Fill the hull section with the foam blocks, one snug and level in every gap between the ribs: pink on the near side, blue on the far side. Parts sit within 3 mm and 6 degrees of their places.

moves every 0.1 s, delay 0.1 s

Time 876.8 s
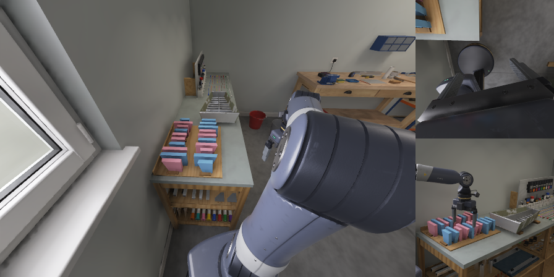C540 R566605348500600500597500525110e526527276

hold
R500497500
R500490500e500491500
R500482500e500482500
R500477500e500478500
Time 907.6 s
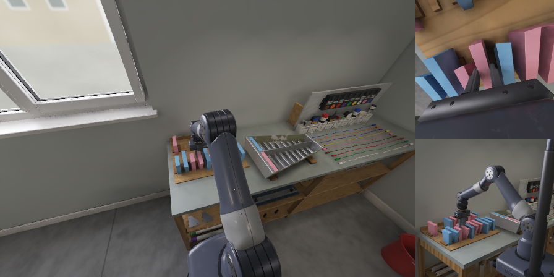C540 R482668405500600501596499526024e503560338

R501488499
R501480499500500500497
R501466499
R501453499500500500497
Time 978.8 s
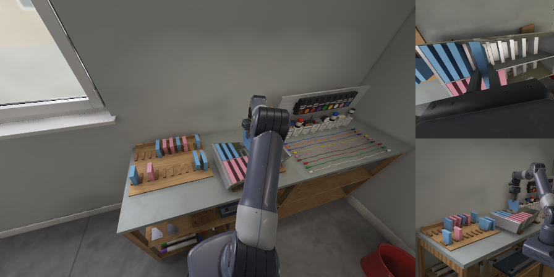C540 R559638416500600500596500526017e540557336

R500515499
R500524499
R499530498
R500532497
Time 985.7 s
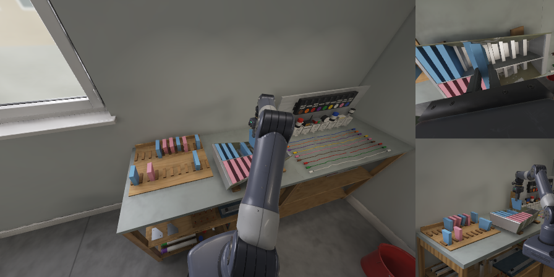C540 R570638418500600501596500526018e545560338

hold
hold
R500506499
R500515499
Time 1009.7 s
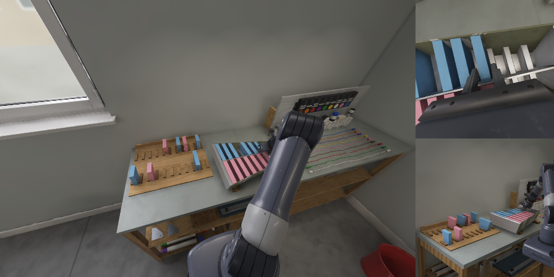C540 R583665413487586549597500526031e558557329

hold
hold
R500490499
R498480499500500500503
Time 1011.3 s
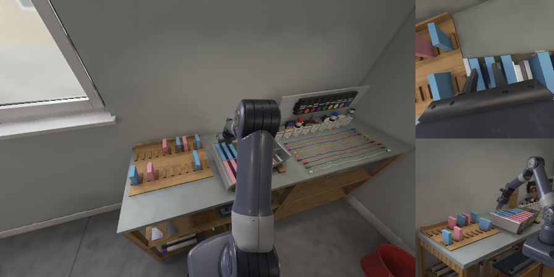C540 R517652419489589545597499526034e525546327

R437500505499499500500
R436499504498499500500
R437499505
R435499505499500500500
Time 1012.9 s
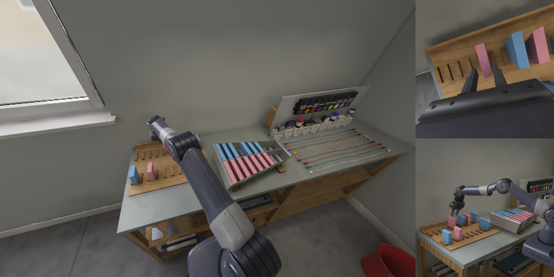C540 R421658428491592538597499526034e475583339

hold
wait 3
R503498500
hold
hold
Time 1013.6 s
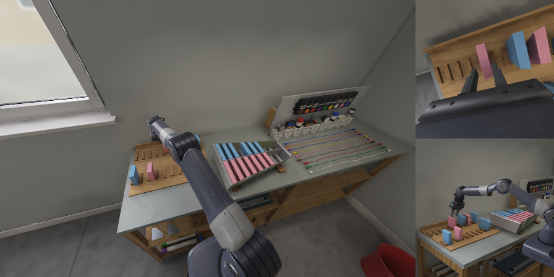C540 R421658429490592538597500526034e475583339

hold
R501504499
R501510499500500500497
R501516499
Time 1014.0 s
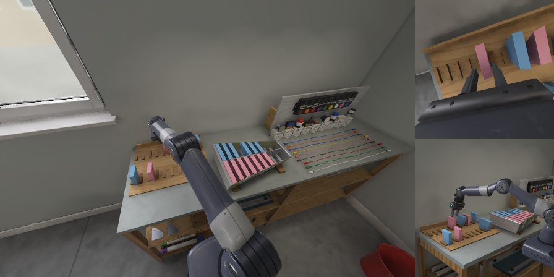C540 R421660429490592538597500526034e475583339

R501518499500501500497
R501516499
R501510499500500500497
R501505499
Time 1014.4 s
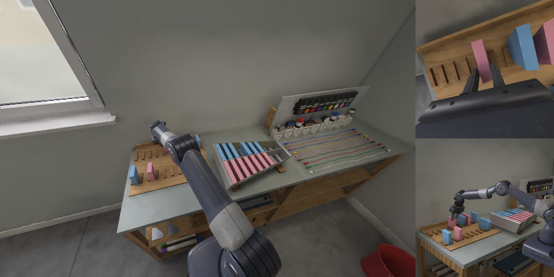C540 R421666429491592538597499525029e474587340

R501501500500500500497
hold
R502499499500500500497
hold
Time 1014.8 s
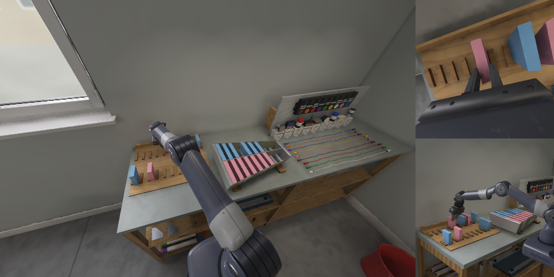C540 R421668429491592538597499525023e474588341

R501499499500500500497
R501497499
R501495499500500501497
R501488500
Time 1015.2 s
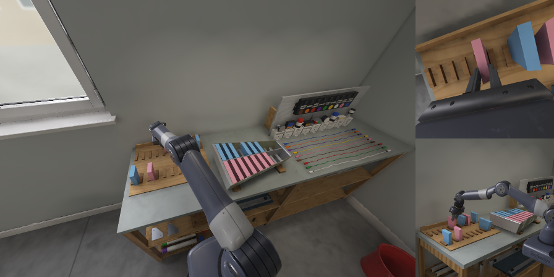C540 R421668429491592538597499525020e474587340

R502479500500500500500
R501465499500500500497
R502452499
R506443498
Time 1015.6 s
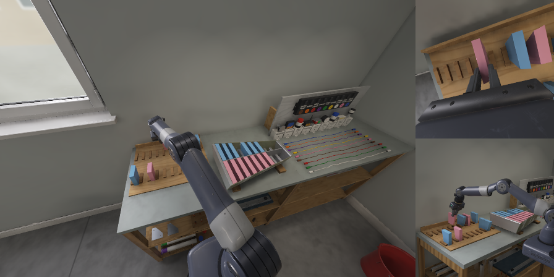C540 R421656429490592538597500525018e475583339

R513442496
R532454493
R551472489
R560488487
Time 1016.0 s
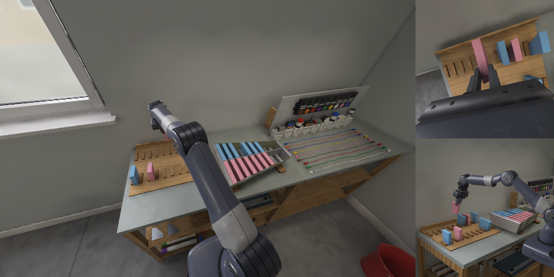C540 R431635427490592538597500525018e481570335

R563496487
R563500487
R564500486
R564499486
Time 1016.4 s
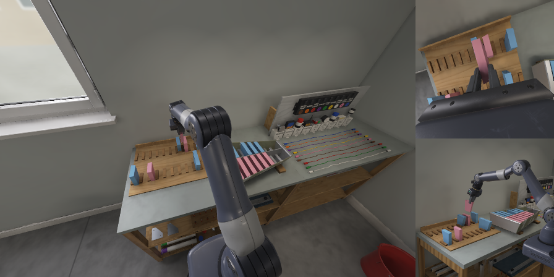C540 R458633421490592538597500525018e496552327

R564499486
R564500486
R564500486
R564499487
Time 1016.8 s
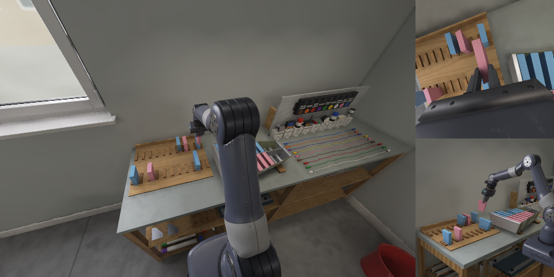C540 R482633416490592538597500526018e510542320

R564499487
R563499486
R563499487
R562500487
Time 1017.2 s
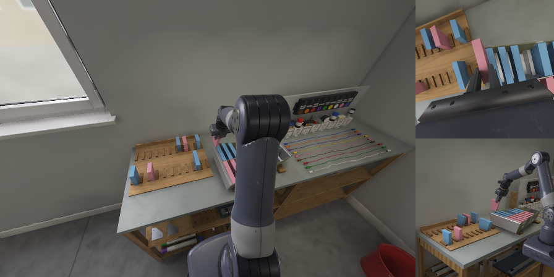C540 R514633409490592538597500526018e521538314

R563500487
R562500487
R564499487500499499500
R563499486
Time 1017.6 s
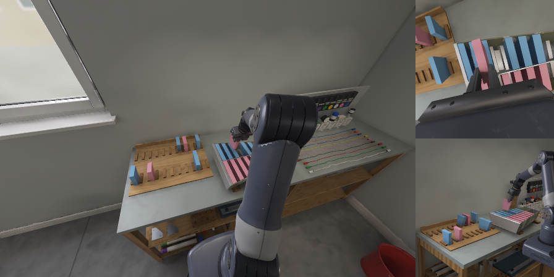C540 R541633404490592538597500526018e531536310

R562499487
R563500487
R563500487
R564500487
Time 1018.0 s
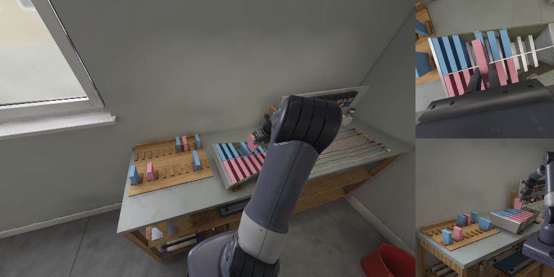C540 R569633398490592538596500526018e541537309

R561500487
R555503488
R547507490
R531511494
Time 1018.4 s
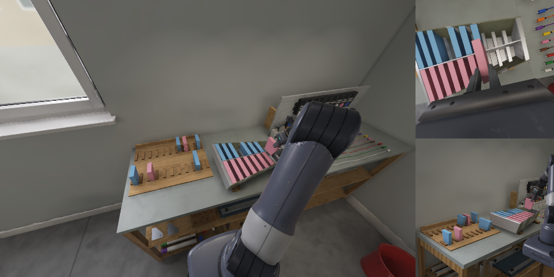C540 R592634393490592538596500526018e552541310

R515512497
R504507498
hold
hold
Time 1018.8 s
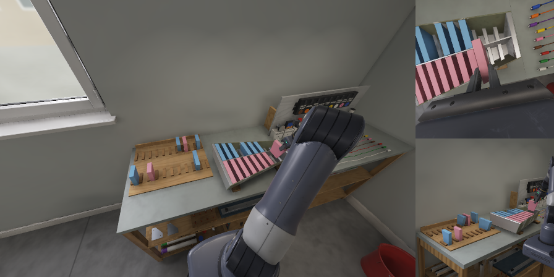C540 R601638391490592537596500526018e558544312

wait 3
R499500500
R498500500
hold
hold
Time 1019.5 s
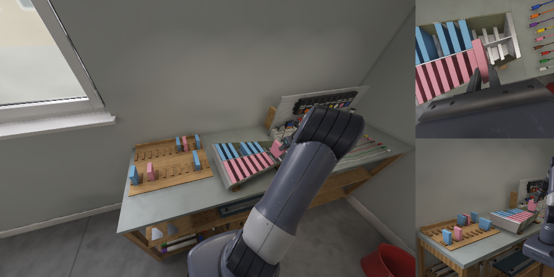C540 R600638391490592537597500526018e558544312

R499500499
hold
R499503499
R500510500
R500518500
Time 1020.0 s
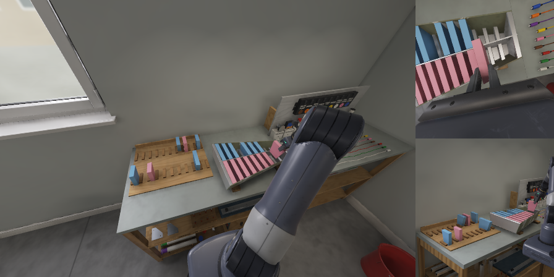C540 R600639391490592537597500526018e558544312

R499527501501500500500
R499531502
R499533502
R499532502
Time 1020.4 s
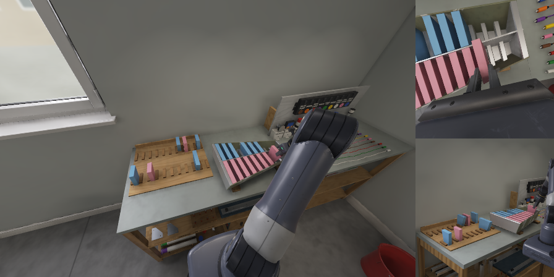C540 R600650392490592538596500526018e561548315

R499527503
R499521502
R499513501
R499506500500500500513
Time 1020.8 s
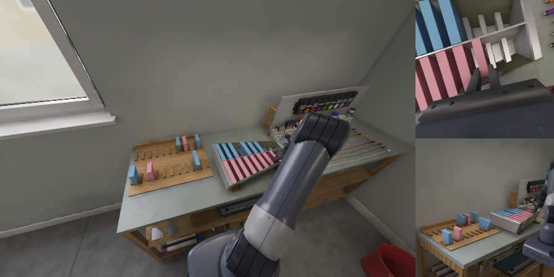C540 R600663393490592538596500526018e564553320

hold
hold
hold
hold
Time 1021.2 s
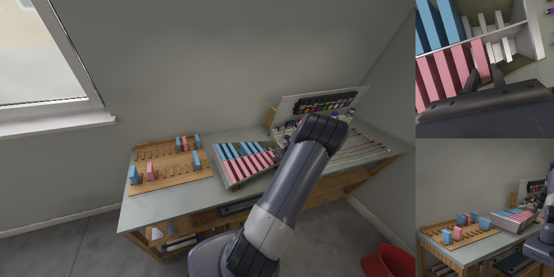C540 R599664393490592538596500526031e565554321

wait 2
R500498499
R500491499
R497483499500500500504
R486475498
R471472496
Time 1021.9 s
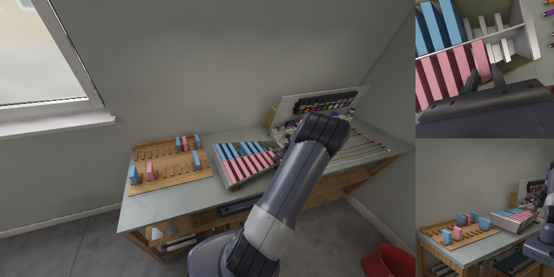C540 R599661393490592538596500526031e563552320

R455481494
R443493493499500500500
R436499492
R436500492499500500500
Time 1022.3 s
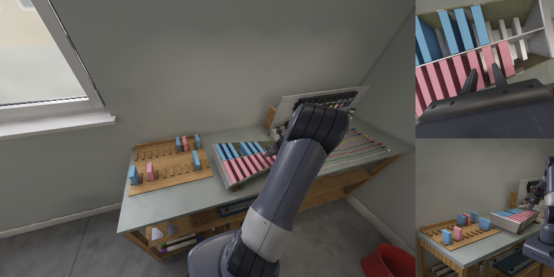C540 R581653391490592538597500526035e552543315

R436499492499500500500
R438499492499500500500
R437500492498500500500
R437500492
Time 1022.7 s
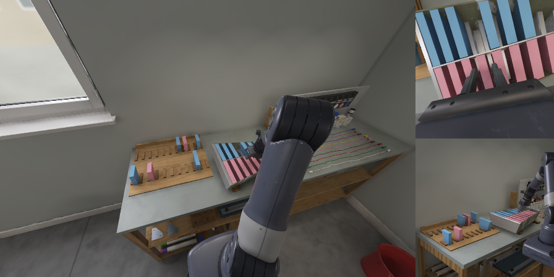C540 R554652388491593536597499526035e538537311

R436500492
R438500492499499500500
R439500492498499500500
R438499493
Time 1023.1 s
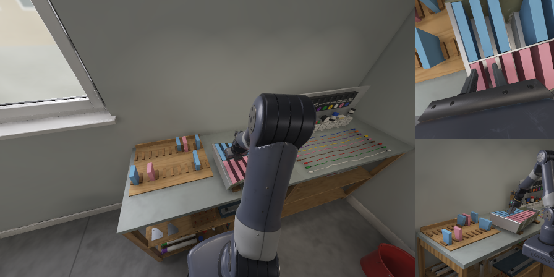C540 R526653385492593535596499526035e526535308

R437499493499500501500
R437500492498500500500
R438500492
R438500493
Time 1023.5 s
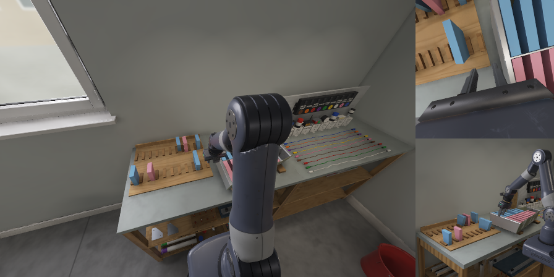C540 R498653382492594532596499527035e515535307

R437500492498500501500
R438499493
R439499493499500500500
R439500492499500500500
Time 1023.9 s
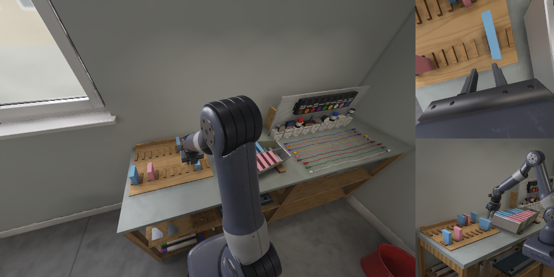C540 R470653379492595531596499527035e504537308

R437500492498500500500
R437499493
R438499493499500501500
R438499492499500501500
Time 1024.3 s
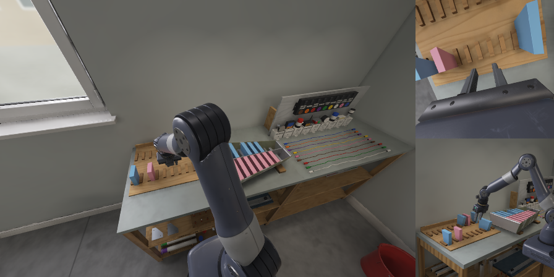C540 R443653376493596529596499526035e490543309

R438499492499500500500
R439499493499500500500
R439499493
R440500492499499501500
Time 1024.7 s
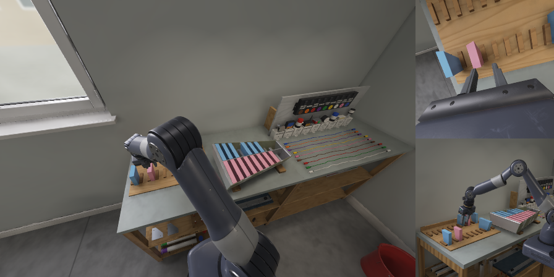C540 R415653373494596527597499526035e475552311

R446504493
R456509495499500500500
R474512497
R488512498
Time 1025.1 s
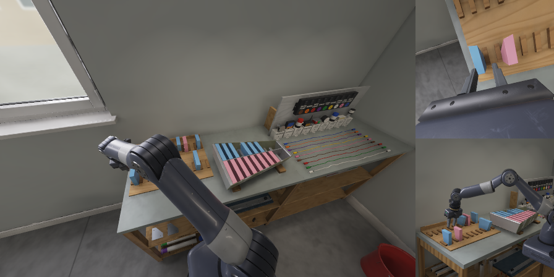C540 R391655371494596526596499526035e461567312

R497507500
R500501500
hold
hold
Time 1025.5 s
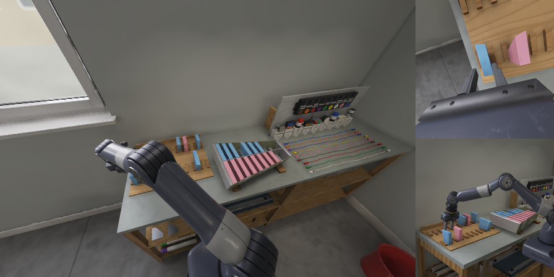C540 R388659370494596526596499526035e458571313

hold
hold
R502499499
R503498499
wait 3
